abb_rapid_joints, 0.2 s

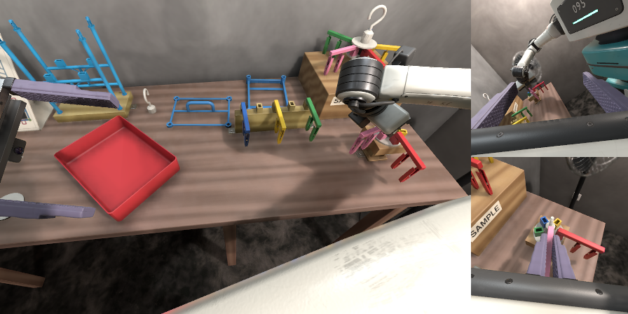R joints 78 73 -92 121 -135 113 130, 383 -511 144, 6 -73 -68, -100 -8 0, 11. L joints 35 38 -20 102 -45 89 -83, 351 83 324, -40 -92 -7, -83 39 -40, 128. Torso joints 371. Base. Head -20 53. Camera 140 -25 532, 57 -20 -80, -34 -94 0
T_ROB_R: MoveAbsJ [78.0,72.8,-91.6,120.7,-134.7,113.3,129.9], vmax, fine, tool0;
T_ROB_R: g_MoveTo 10.7;
T_ROB_L: MoveAbsJ [35.2,37.6,-19.5,102.2,-45.0,89.1,-83.4], vmax, fine, tool0;
T_ROB_L: g_MoveTo 128.0;
Set_torso [371.4];
Set_base [0.0,0.0,0.0];
Set_head [-19.6,53.0];

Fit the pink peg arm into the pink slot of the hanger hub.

T_ROB_R: MoveAbsJ [77.7,72.5,-91.7,120.6,-134.9,113.2,130.1], vmax, fine, tool0;
T_ROB_R: g_MoveTo 0.0;
Set_base [-0.1,0.0,0.0];
